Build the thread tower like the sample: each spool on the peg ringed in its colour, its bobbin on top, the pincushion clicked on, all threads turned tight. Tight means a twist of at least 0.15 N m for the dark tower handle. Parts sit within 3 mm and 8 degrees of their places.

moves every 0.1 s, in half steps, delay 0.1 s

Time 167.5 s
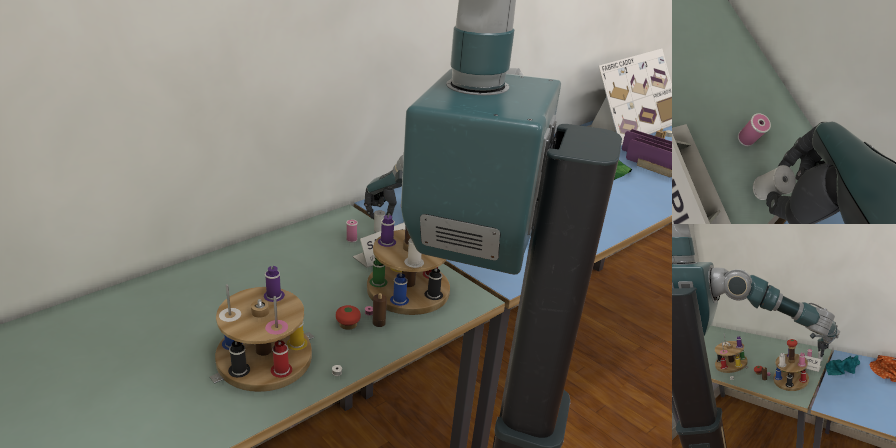C529 R528700625500600500409500541014t515526624i516566625m507544570r490540562l479540555e592611558

R440422466e502434524
R427440456m500500497r500501497l500501498e489456520
R414454450e480484513
R406468441t502513497m500500497r500501498l500501498e473512508
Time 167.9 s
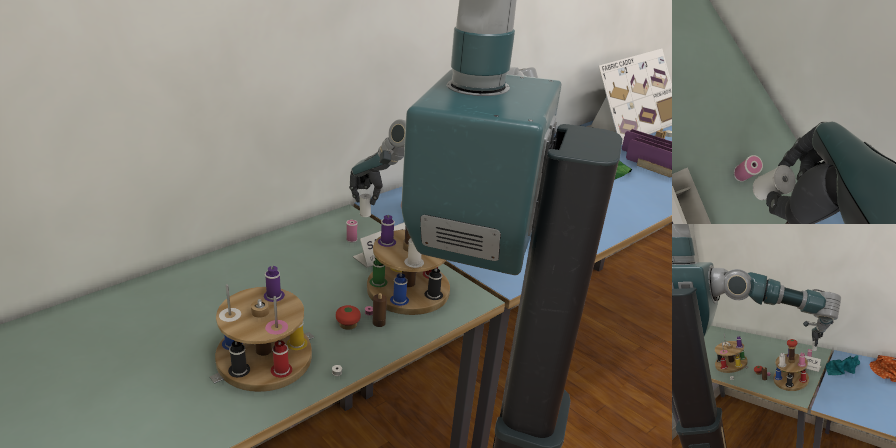C529 R516685619501600500409500541014t515526624i516566626m507544567r490540559l479540553e593596564

R405470435
R409472433
R415470430500498502500m500501498r499501499l500501499
R418470425
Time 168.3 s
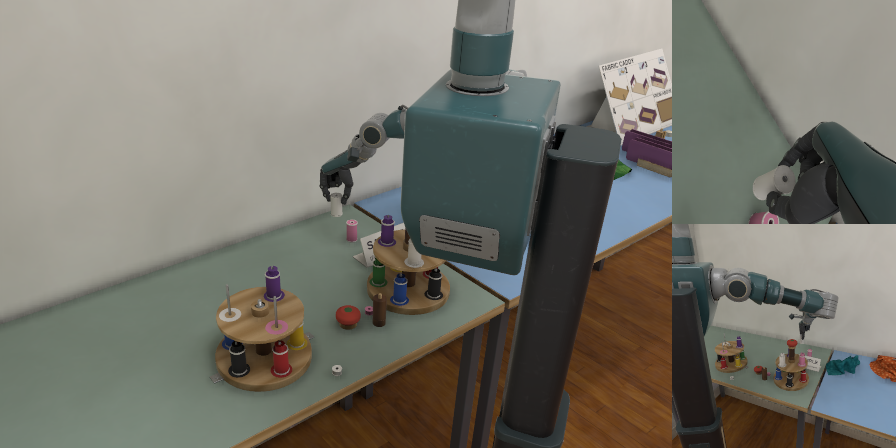C529 R496679607501600500409500541014t515526624i516566626m507544564r490541557l478541551e588600565

R420468421
R423470418
R427470416
R431468413
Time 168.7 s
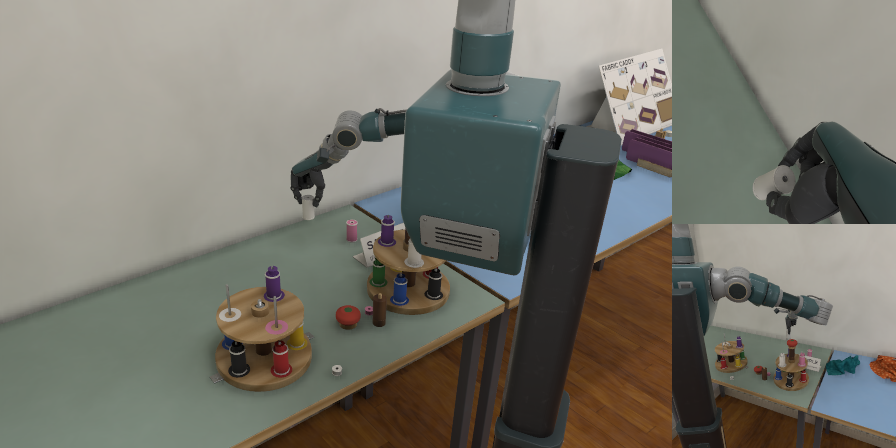C529 R479673591500600500409500541014t515526624i516566626m507545562r490542556l478542551e581608564

R434468409
R440468406
R445468403
R451468402
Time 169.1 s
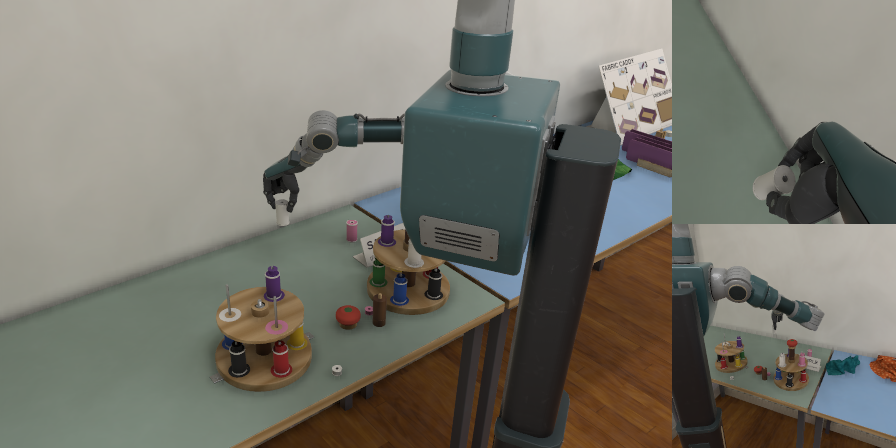C529 R465667573500600500409500541014t515526624i516566626m507545562r490542556l478542551e571617561

R455470398
R458470395
R464470394
R468472392
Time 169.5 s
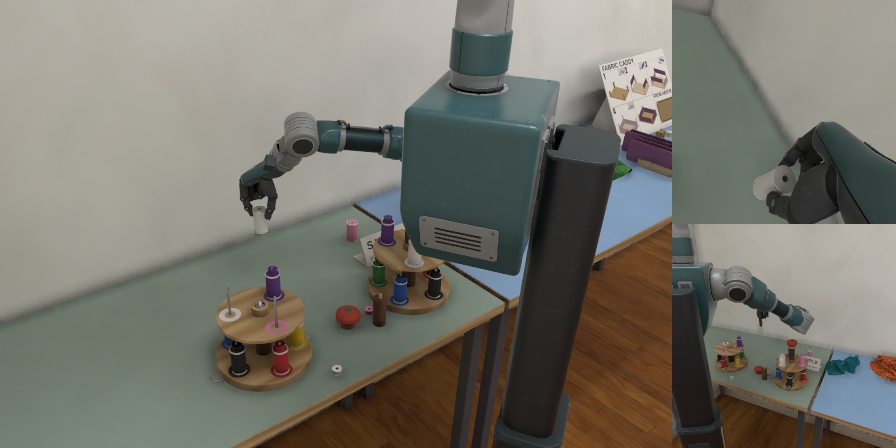C529 R455660552500600500409500541014t515526624i516566626m507545562r490542556l478542551e559624557

R474474391e435524471
R477476388e435522469
R481476388e436522463
R487478387e435524457
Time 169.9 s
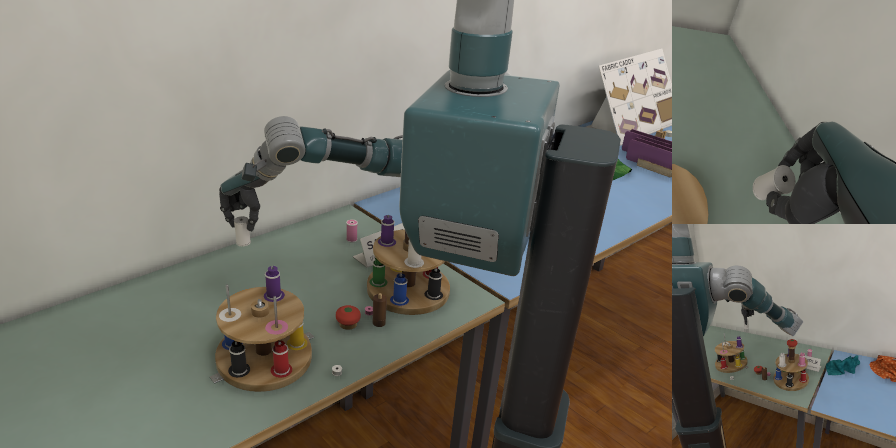C529 R449655530500600500409500541014t515526624i516566626m507545562r490542556l478542551e546630551

R491480386e436522453
R494486394e440520452
R496490406e451516455
R500506431
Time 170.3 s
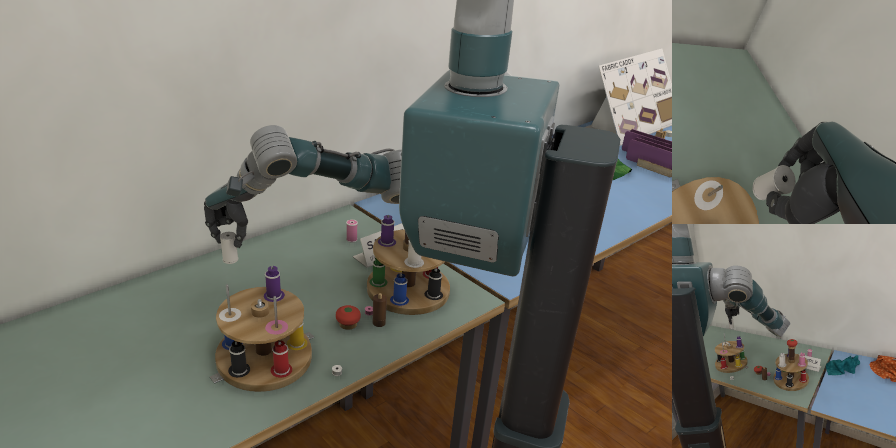C529 R447651508500600500409500541014t515526624i516566626m507545562r490542556l478542551e533635541

R502522459
R502526484t503513497i501488496r500501500
hold
hold
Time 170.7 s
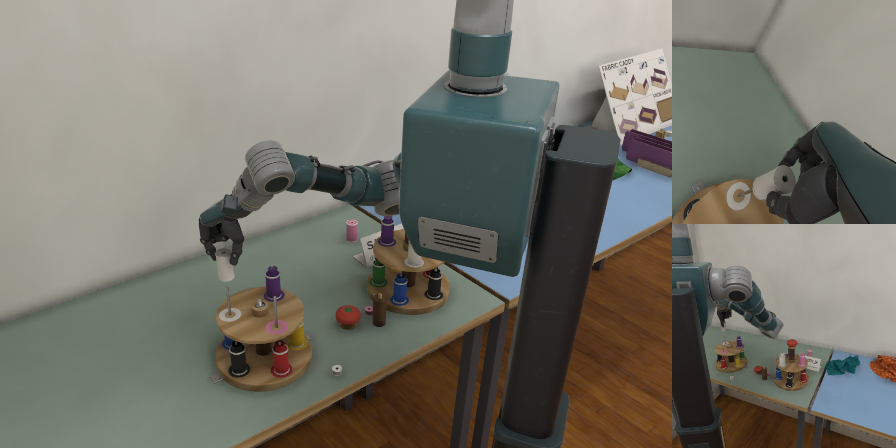C529 R446654498500600500409500541014t515526624i516566626m507545562r490542556l478542551e530638536

R501500496
hold
R501504496
R501510496
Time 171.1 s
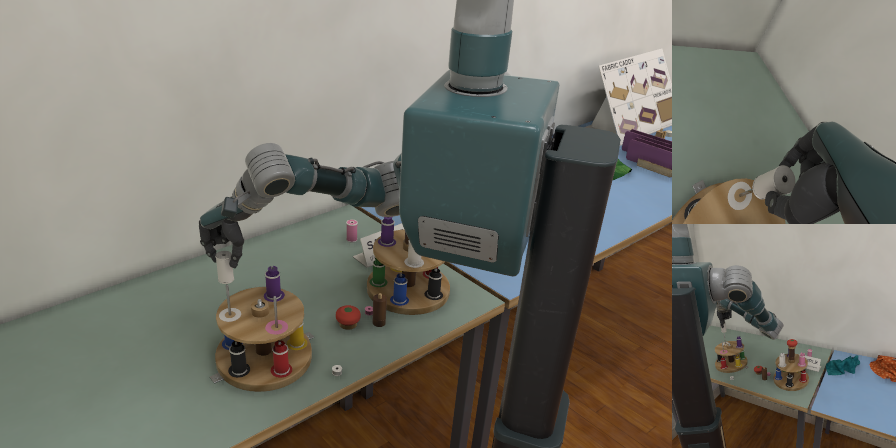C529 R446655498500600500409500541014t516526624i515565625m507545562r490543556l478542551e530638536

R503520495
R501524496
R501536496
R502552498
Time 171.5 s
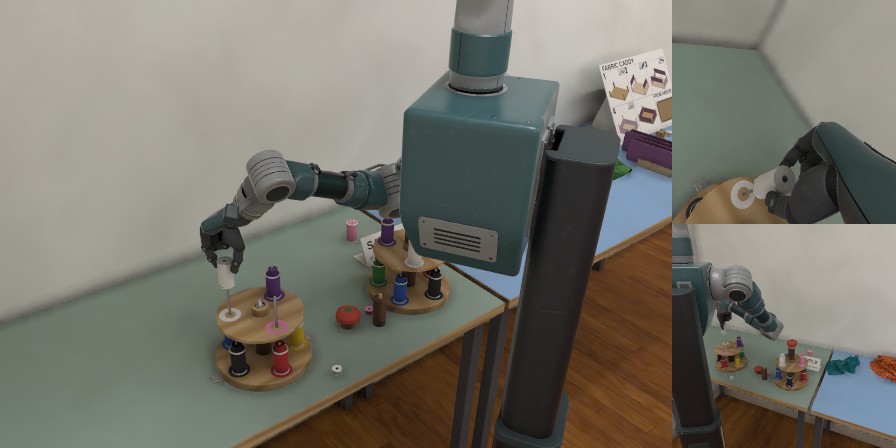C529 R447658498500600500409500541014t516526624i515565625m507545562r490543556l478542551e531639535

R502566498
R502568498
R502556498t500513497e518508497
R502536498
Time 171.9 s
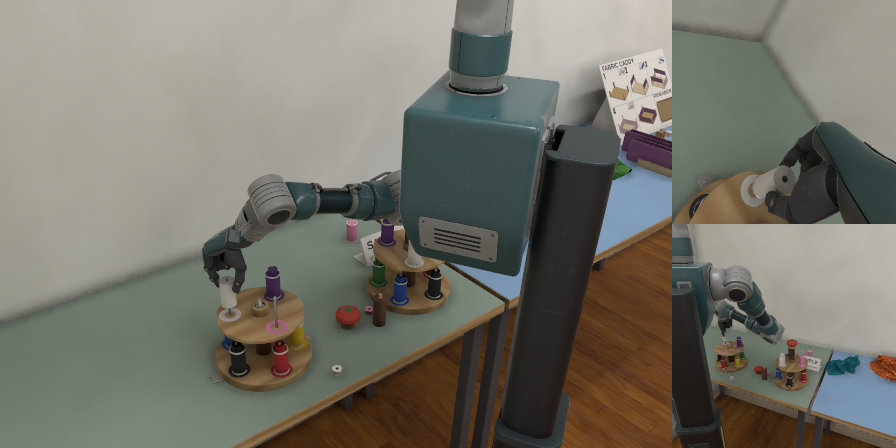C529 R447671498500600500409500541014t516526624i515565625m507545562r490543556l478542551e536642534

R502518498
hold
R501500496
hold
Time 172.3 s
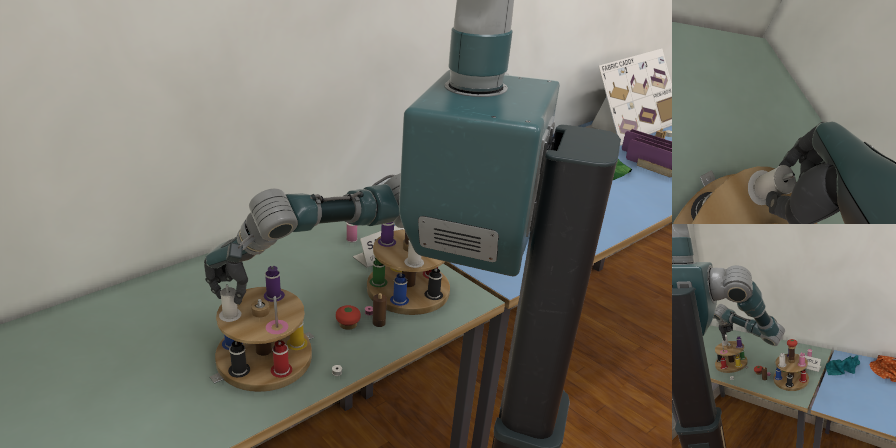C529 R447676498500600500409500541014t515526624i515565625m507545562r490543556l478542551e538643534

hold
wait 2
R501502496
hold
hold
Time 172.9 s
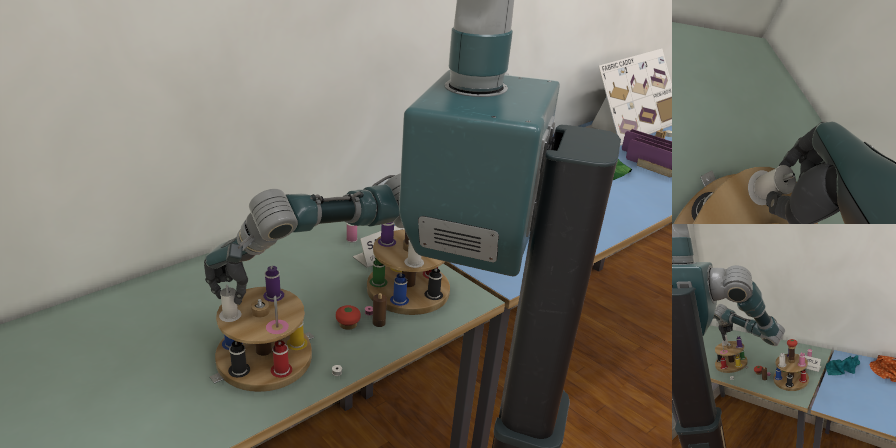C529 R447676497500600500409500541014t515526624i515566625m507545562r490543556l478542551e538643534

hold
Rt501507499i501494499
R502500498t500499500i500499500
Ri500501500
Rt500498500i500501500
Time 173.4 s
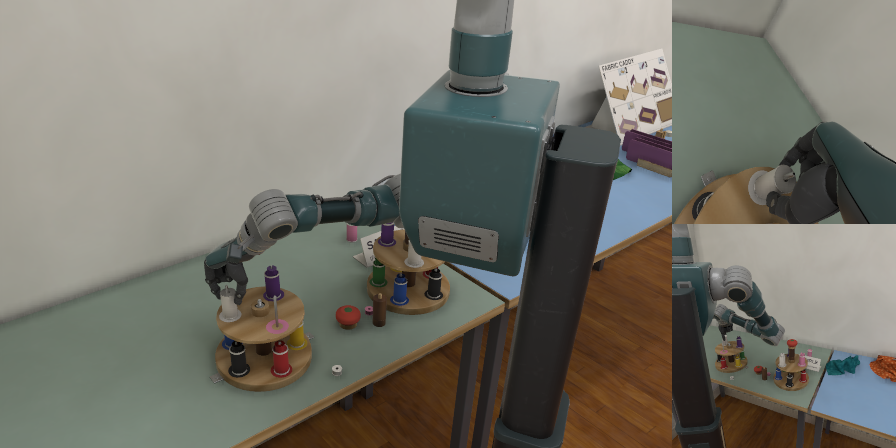C529 R447676497500600500409500541016t515525624i515567626m507545562r490543556l478542551e538643534

Rt500498500i500502500
R500498498t500497500i500502500
R500498498t500495500i500506500m500499504r500499502l500498503
Rt500496500i500505500m500499506r500498506l500499503
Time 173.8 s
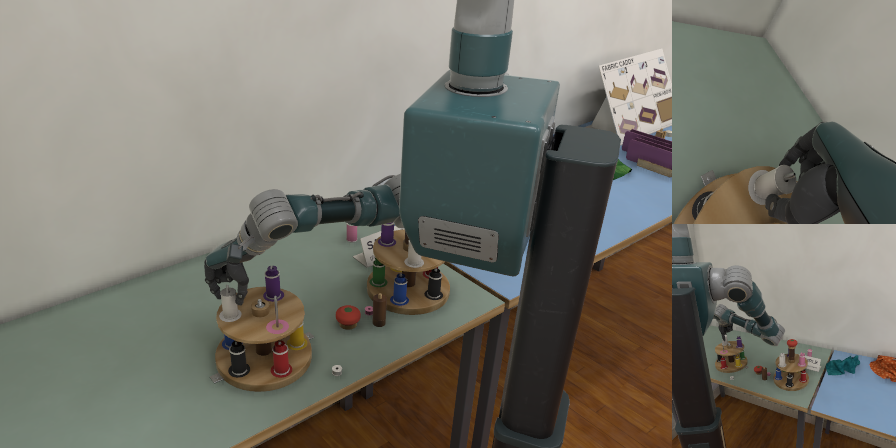C529 R447676498500600500409500541019t515523624i515569625m507545562r490543556l478542551e538643534

Rt500498500r500499505l501498506
R500498498m499500506r500499503l501499503
Rm499500506r500500502
Rr500500502l500500502
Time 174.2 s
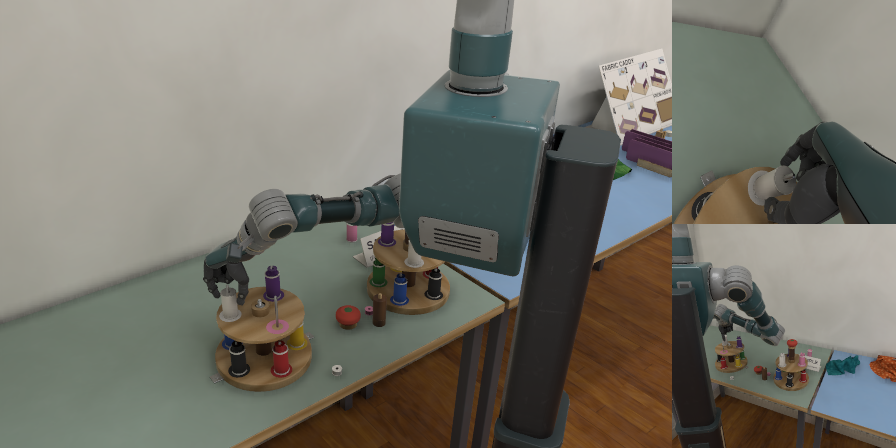C529 R446676498500600500409500541024t515520624i515574625m506543570r490541562l478540556e537643534

Rr500500502
Rm500500502r500500502
R502490498r500500502l500500502
R502472498r500500502
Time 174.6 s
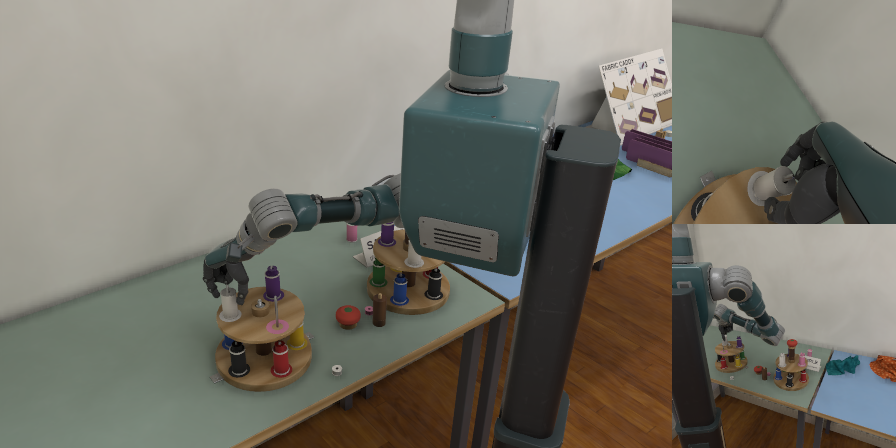C529 R446676498500600500409500541024t515520624i515574626m506543574r490541564l478540558e537643534

R501456494l501500501
R504446487500498500500r500499501l501499501
R511458466500492500500
R523484440500484500500
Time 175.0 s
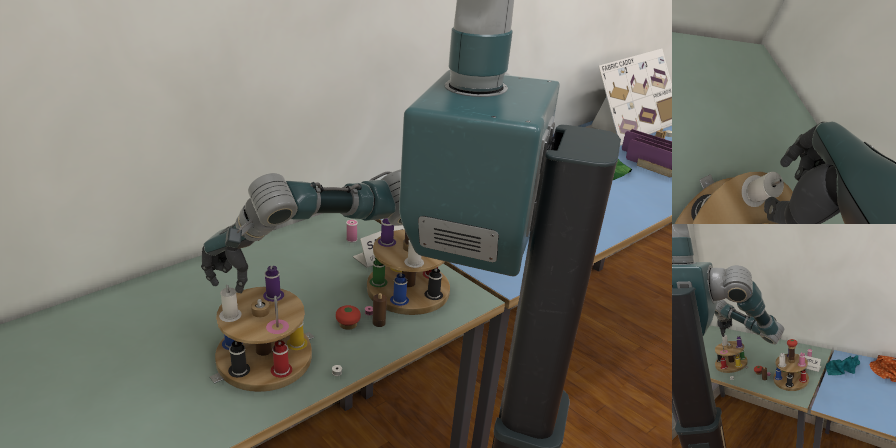C529 R447667496499600500408500540024t515520624i515574626m506543574r490540566l479539560e535642534

R536508418502478500500e500510486
R547518408500472500500
R556522411500466500500
R563526420500462498500
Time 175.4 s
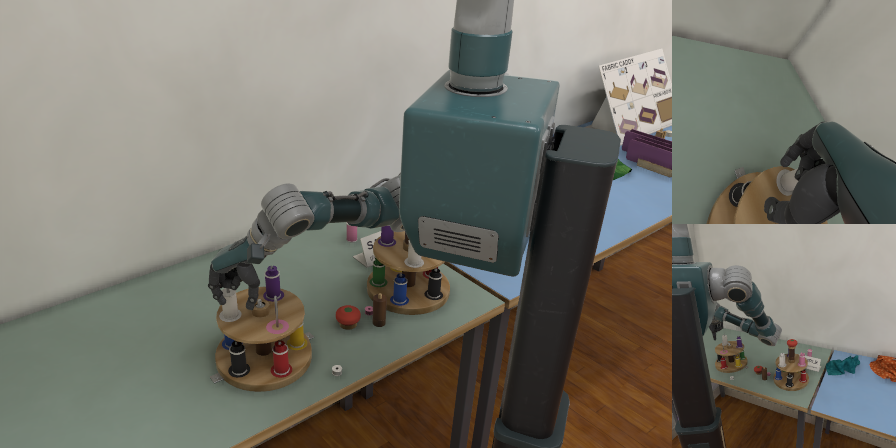C529 R455669480500600500403500523024t515520624i515574626m506543574r490540566l479539560e535644531

R570526439500462498500
R573526459500462500500
R578526480498462500500e555484544
R581526500498462500500e563472559
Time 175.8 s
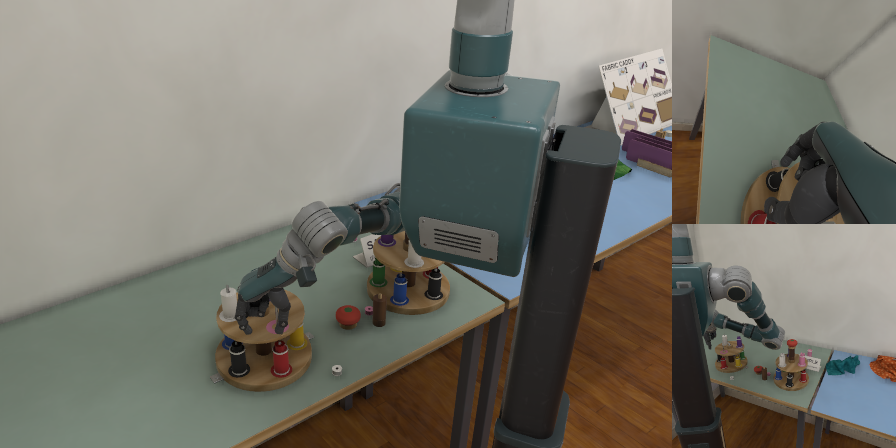C529 R469674469500600501400500496024t515520624i515574626m506543574r490540566l479539560e542645532

R580534521500464500500e575460568
R578546535500466500500e583448571
R575558545498468498500
R571566554498472498500
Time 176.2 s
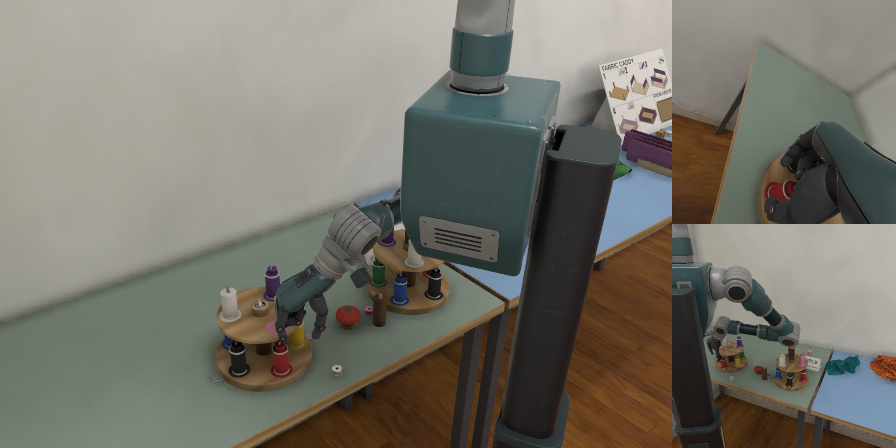C529 R485682474500600500405500470024t515520624i515574626m506543574r490540566l479539560e557638545

R563570555500476500500
R555570555500480500500
R541564543500484500500
R522554525
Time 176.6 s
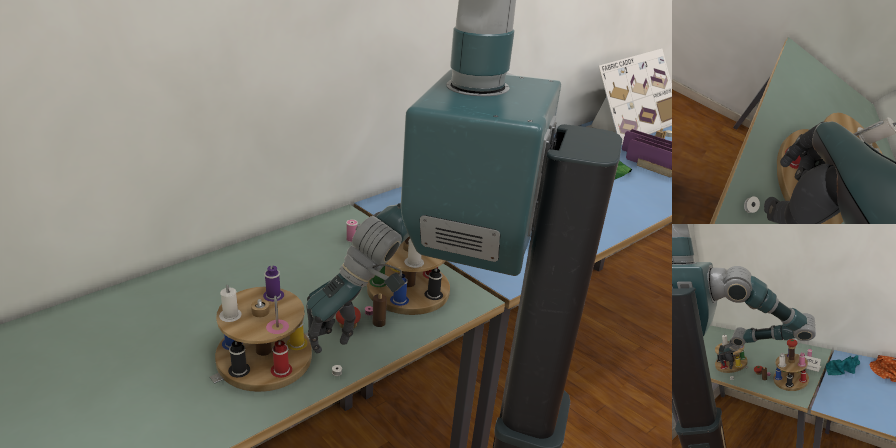C529 R498697486500600500411500455024t515520624i515574626m506543574r490540566l479539560e571626555

R509536507
R502516498500500500500
hold
hold
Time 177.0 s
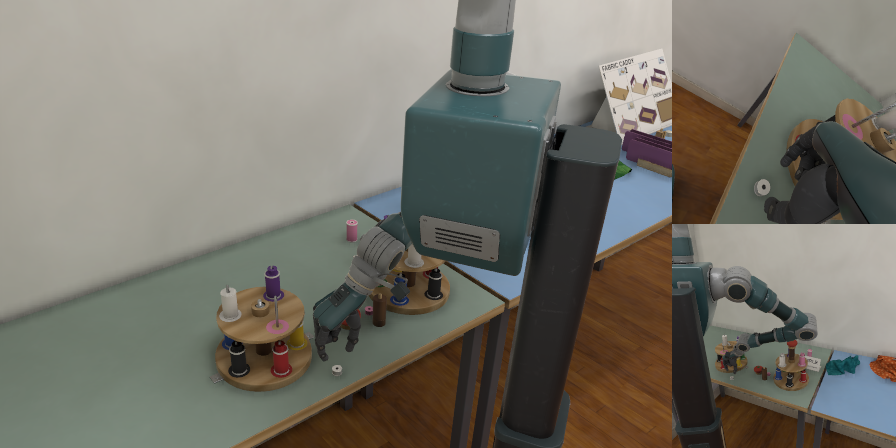C529 R500703488500600500412500453024t515520624i515574626m506543574r490540566l479539560e574625555

hold
R500514500t500502500i500498500
R500528500t501506499i501493499m500500499r500500499l500501499
R502542498t500501500i500498500m500501500r500501500
R501544496t501506499i501494499m500500499r500500499l500500499
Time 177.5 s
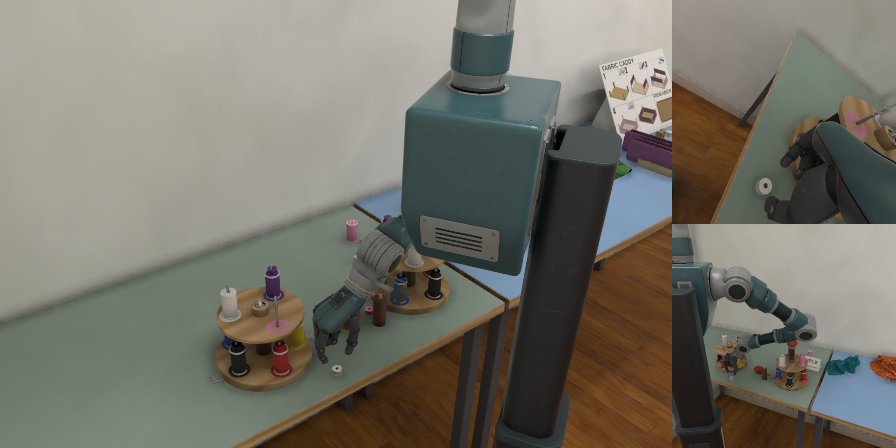C529 R499706488500600500412500453021t515522624i515572625m506543574r490540566l479539560e573626555

R502538498t500499500i500501500m500500501r500500501l500500501
R500526498t500503500i500496500m501500500r500499500l501500500
R502514498t499498501i499502501m500500501r500500501l500500501
hold
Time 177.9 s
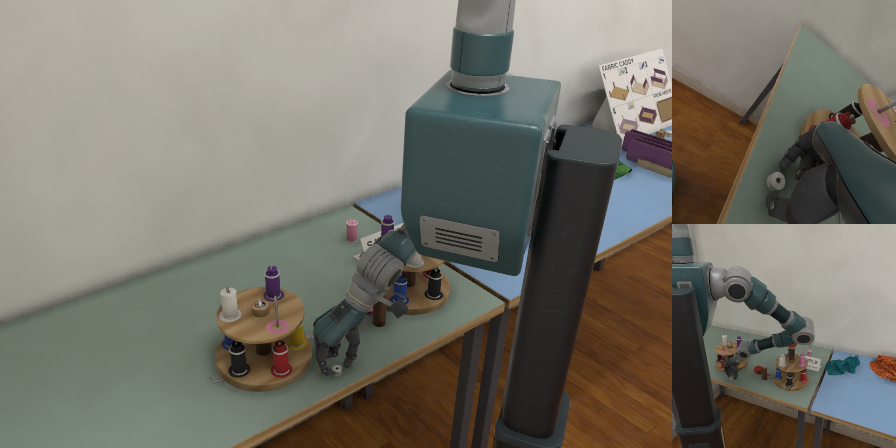C529 R499714488500600500412500453017t515524624i516570625m506543574r490540566l479539560e573629552

Rt500498500
hold
Rt501504500i500497500
Rt500505500i500495500
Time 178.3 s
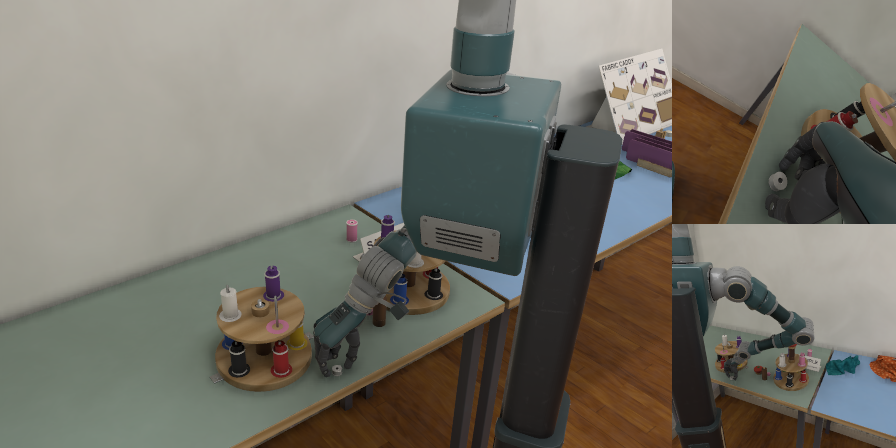C529 R500714488500600500412500453018t515523624i515569626m506543574r490540566l478539560e573630552

Ri500494500
Rt500505500i500494500
Rt500504500i501493500
Rt500504500i501493500
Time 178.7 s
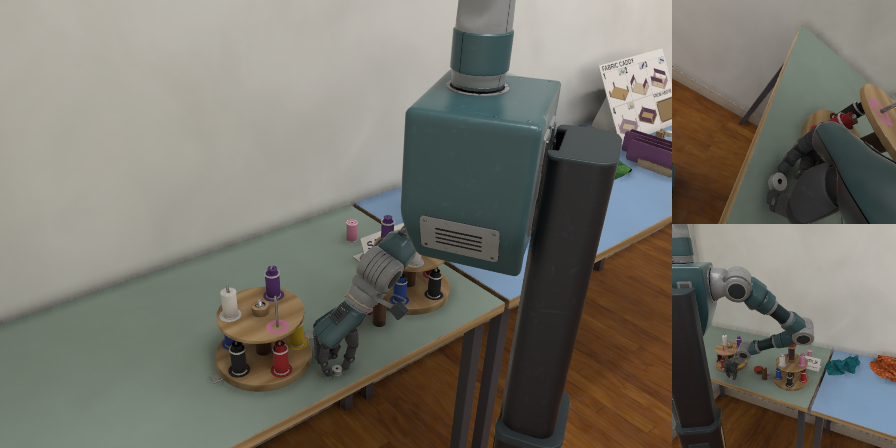C529 R499714488500600500412500453010t515529624i515564626m506543574r490540566l478539560e573630552

R502502500t500504500i501492499
Rt500503499i500494498m500500499r500500499l501500499
Rt501508498i501491497m500500497r500500497l501500498
Rt501512496i502488496l501500497
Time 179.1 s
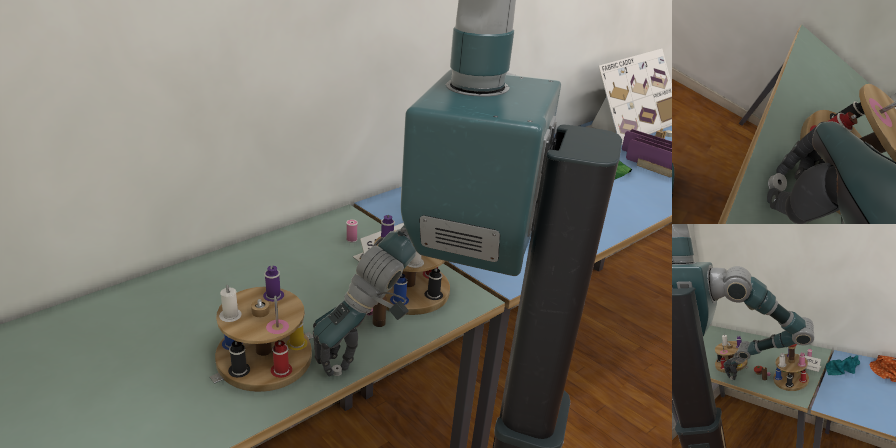C529 R499714488500600500412500453008t515529625i515561626m506543574r490540566l479539560e573630552

R502498500i502489496m500500497r500500497
R502484500t501513496i502488496m500500497r500500497l501500497
R500464498t501511497i501489497m500500497r500500497
R496436501t501507498i501493498m500500497r500500497l500500498e496468527
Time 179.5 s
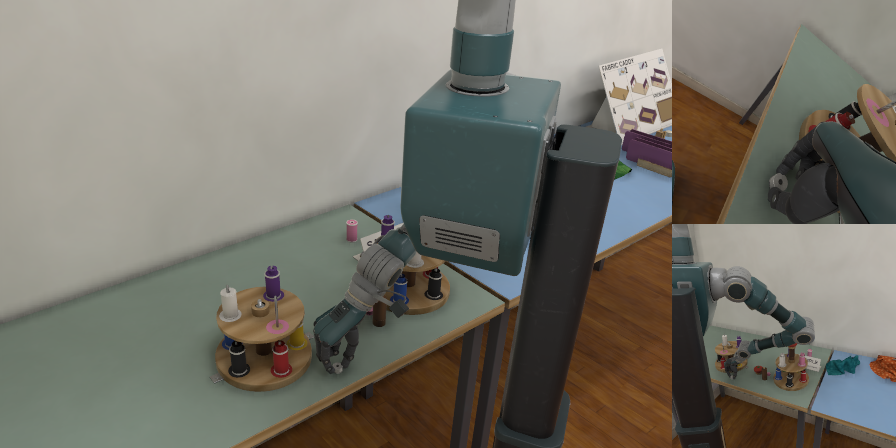C529 R500712488500600500412500453006t515531624i516560626m506544570r490540562l479539556e573629552

R493414507t501506499i501494499m500500497r500501497l500500498
R484402516i501493498m500500497r500501498l500501498
R475402524t501508498i501492498
R464404532t501510498i501491497m500501498r500501499l500501499
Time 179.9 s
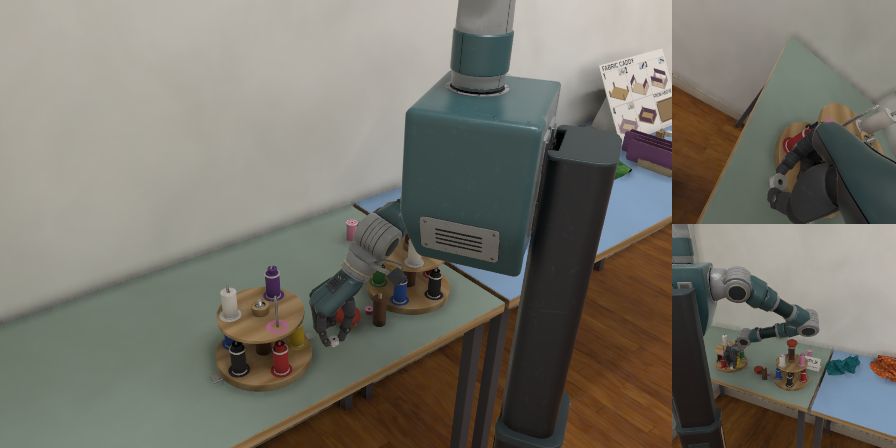C529 R497694491500600500412500453007t515530624i516561626m506544567r490541559l479540554e573621558

R457406537t501511497i501490497m500501498r500501498l500501499
R447414538t501510497i501491497m500501498l500501498
R437422538t501506498i501494498r499501499l500501499
R428428535m500500501r499501501
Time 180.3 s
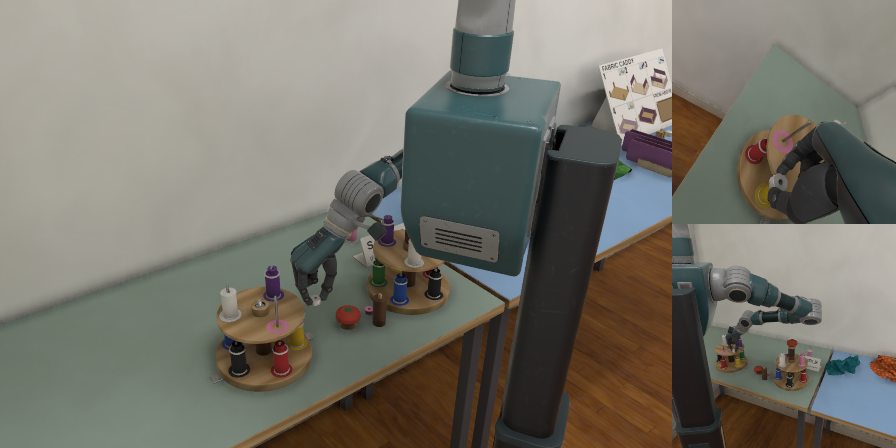C529 R487675499500600500412500453007t515531624i515561626m506545565r490541557l478541552e569611565

R421430528l500499501
R413440515m500499502
R406454504e420498496
R399470489
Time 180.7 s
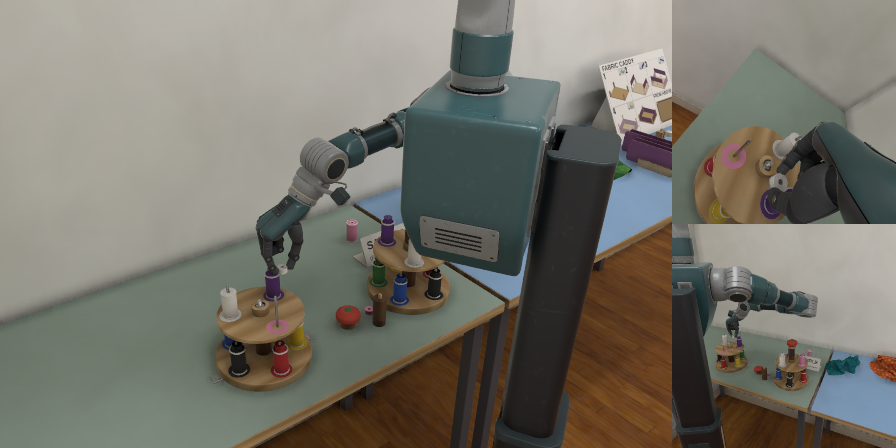C529 R470662504500600500412500453007t515530624i516561626m506544566r490542558l478540553e558607566

R397482477
R410494469t501507499r500499501l501500501
R429502470t501508498i501492498
R460518478t501510498i501491498m500501499r500500499l501501500
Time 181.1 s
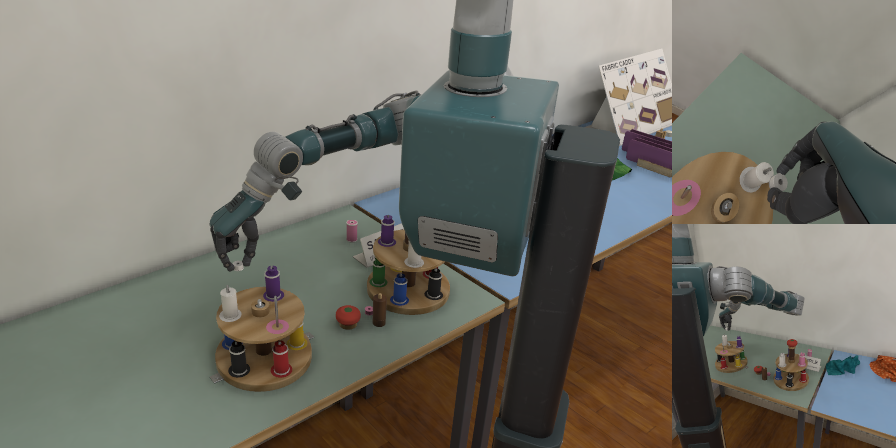C529 R450659500501600500412500453007t515530624i516561626m507544566r490542559l478540553e539610562

R484528488t501507499i501494499
R497522494i501493498r500500499
Rt501506499i501493498m500500501
Rm500499501r500500501l500499501
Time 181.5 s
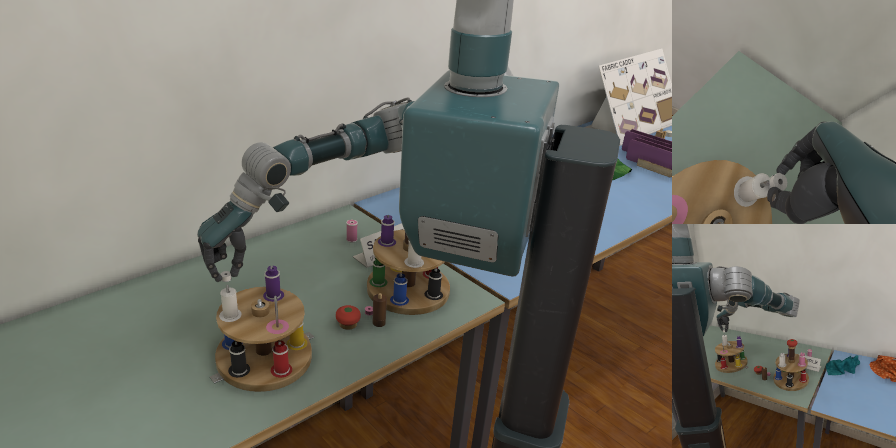C529 R446663498500600500412500453007t515531625i516561626m507545565r490542558l479541553e534613559

Ri501494498
hold
hold
hold
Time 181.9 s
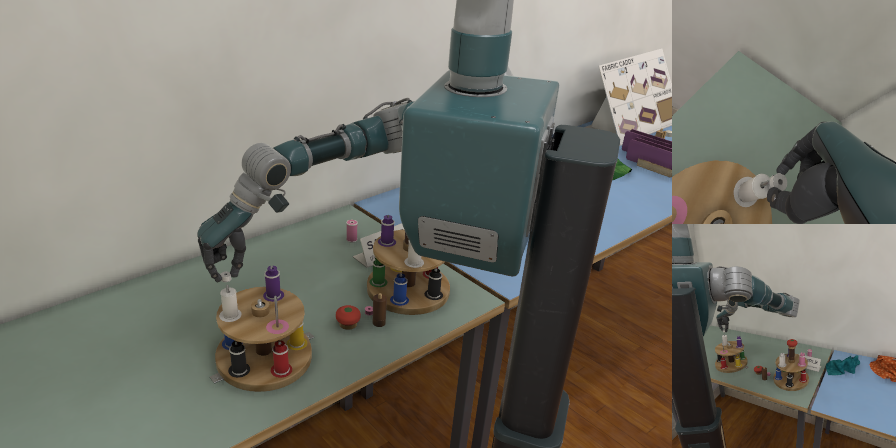C529 R446663498500600500412500453007t516530625i516561626m507544566r490542559l478540554e534614559

R504500497
hold
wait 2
R499500494
R499502492
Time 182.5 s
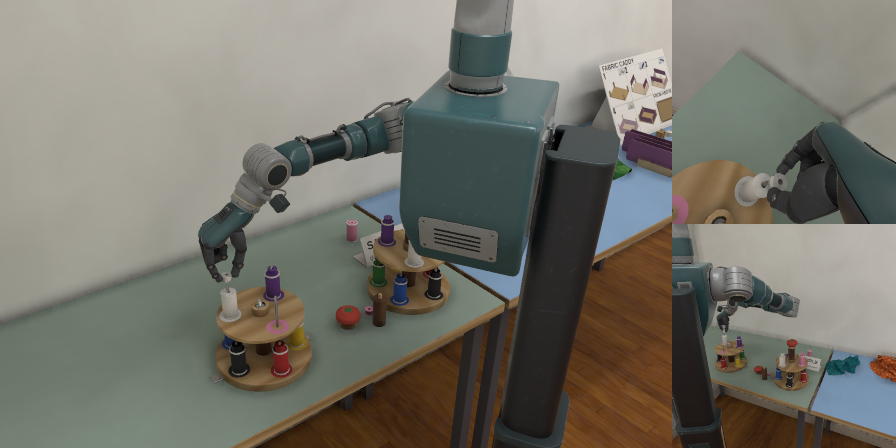C529 R446663498500600500412500453007t516530625i516561626m507544566r490542559l478540554e534614559

R499506490
R501510492
R501510494
R501510496
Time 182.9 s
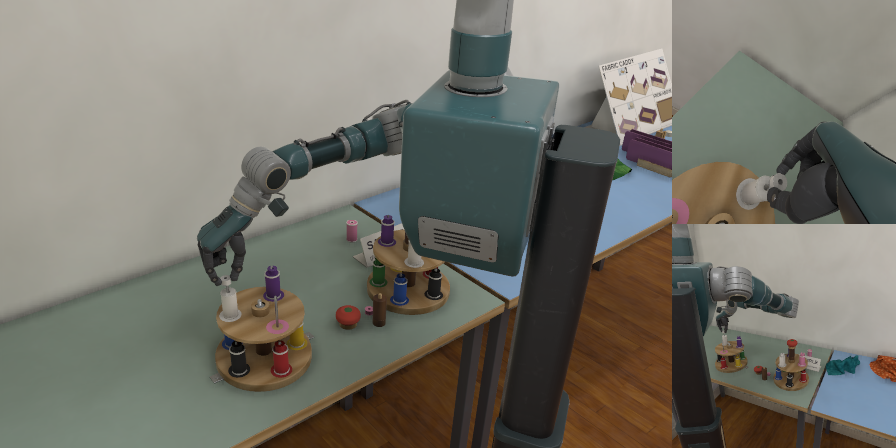C529 R446665497500600500412500453007t516530625i516561626m507544566r490542559l478540554e533614558

R502510498
R502512498
R502512498
R500510498
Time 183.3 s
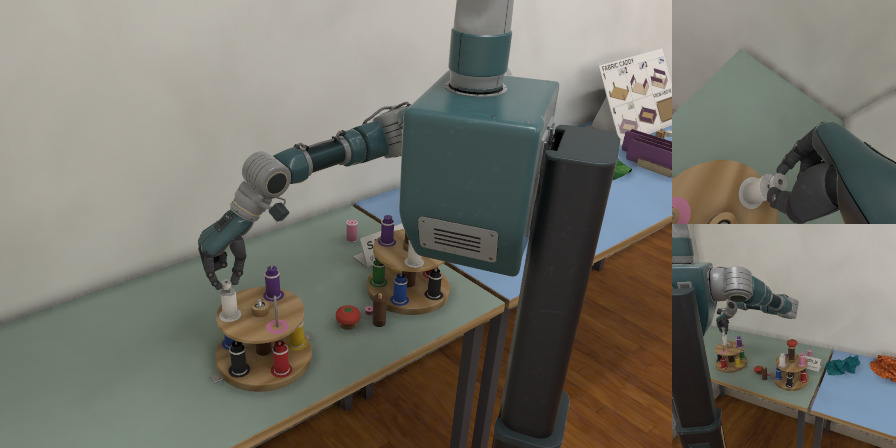C529 R446667497500600500412500453007t516530625i516561626m507544566r490542559l478540554e533615557

R500510500
R500510500
R502512498
R502508498
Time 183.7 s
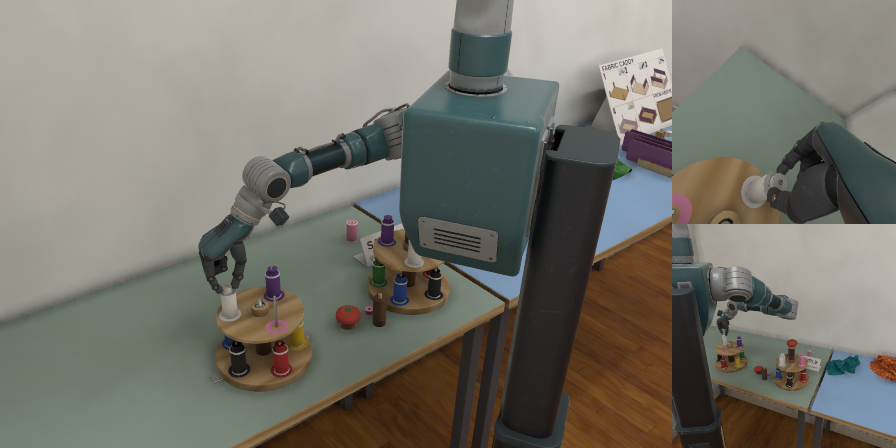C529 R446670497500600500412500453007t516530625i516561626m507544566r490542559l478540554e534616557

hold
hold
Rt501506498i500494499
R502500498t500503499i500497499
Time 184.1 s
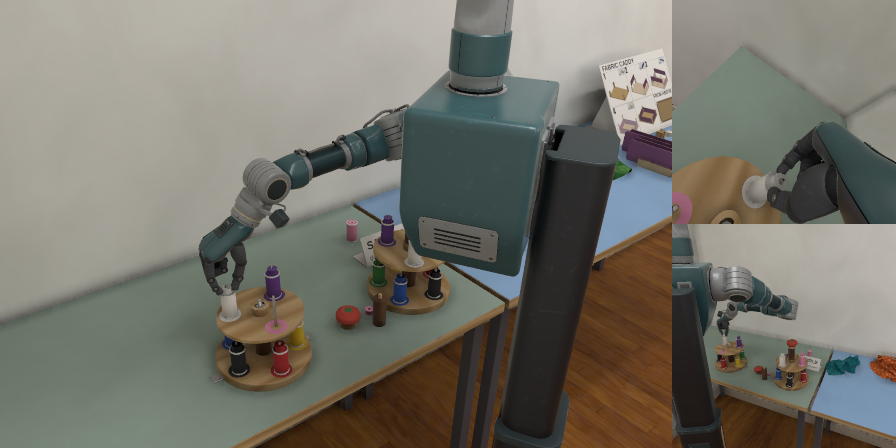C529 R446670497500600500412500453007t516531625i516561626m507544566r490542559l478540554e534617557

R502498498t500499500i500499500
Ri500501499
Rt500498500i500502500
Rt500498500i500502500
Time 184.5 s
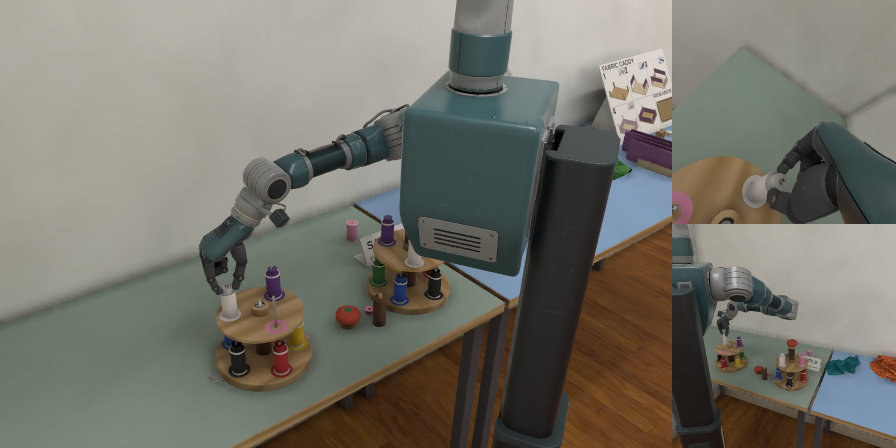C529 R446670497500600500412500453009t516529625i515562626m507544566r490542559l478540554e534617557

Rt500496500i500503500
Rt500495500i500507500m500500502r500500502l500500502
Ri500506500m500498504l500499504
Rt500498500m500498504
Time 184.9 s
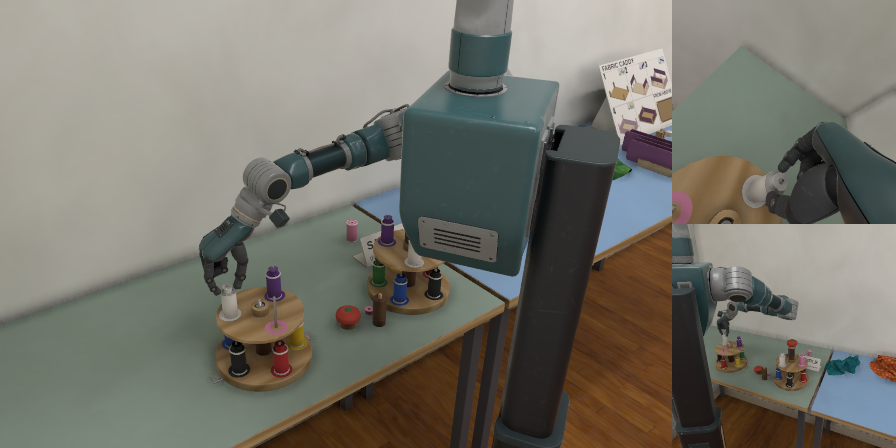C529 R446670497500600500412500453016t515525625i515567626m507544567r490542560l478540555e534617557

Rt500501500i500499500m500499504r500500502l501499503
R502488498t500496500i500504500r500500502l501500502
R502472502t500494500i500506500r500500502
R511466519500504500500m500501502r500500502
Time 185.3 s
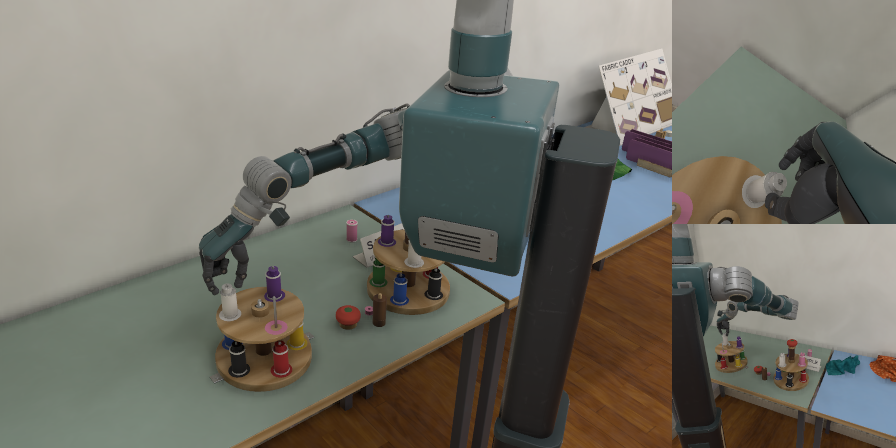C529 R446669498500600500412500453019t515523625i515571626m507542572r490542563l479539559e534616557

R527472545500508500500m500501502l500500501
R541482571500514500500r500499501
R550488590500516500500r500499501e578462537
R553498595500518500500e584458534
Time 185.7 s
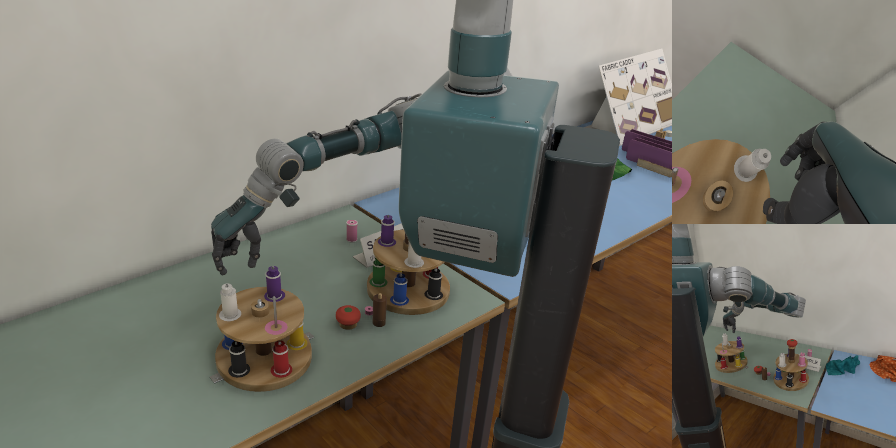C529 R452664509500600500409500459026t515518625i515576626m507543574r490541565l478539560e542612562

R553508595502518500500r500499501
R551514596502520498500
R551516596500518498500
R551516598500518500500
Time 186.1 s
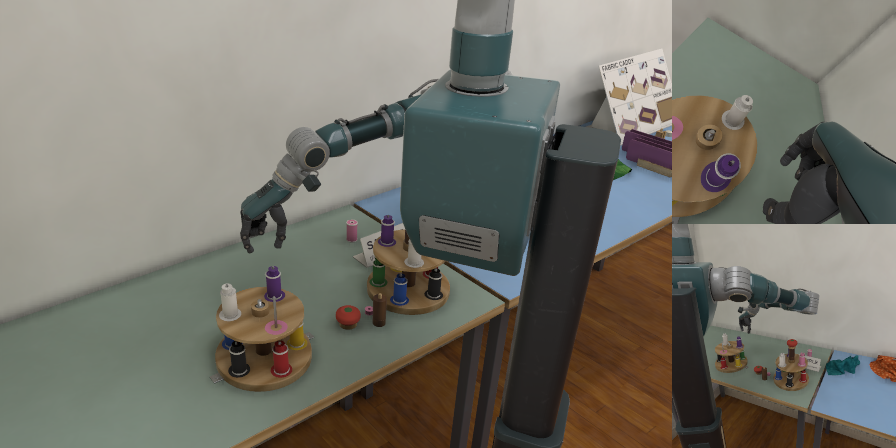C529 R463665529500600500404500472026t515518625i515576626m507543574r490540566l478539560e559604568

R553516597500518500500
R555516597500520500500
R553518595500520500500
R551520596502518500500
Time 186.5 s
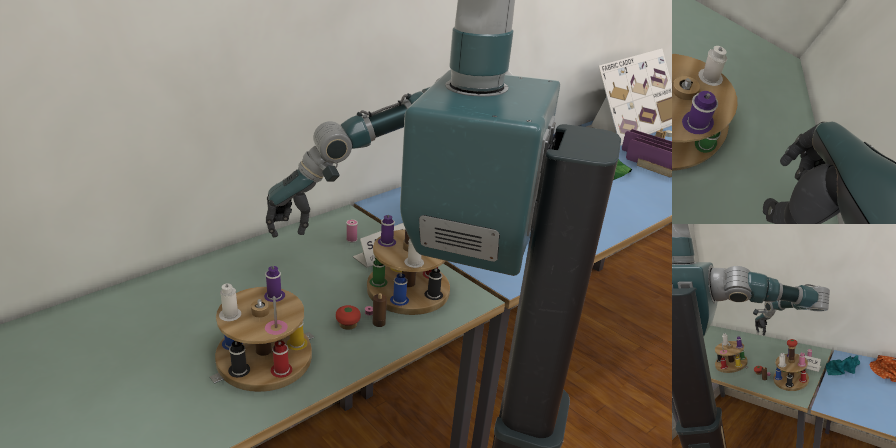C529 R474669550500600499401500485026t515518625i515576626m507543574r490540566l478539560e573596569

R551520596502518500500
R553522595500518500500
R552524593500518500500
R550526594502518500500
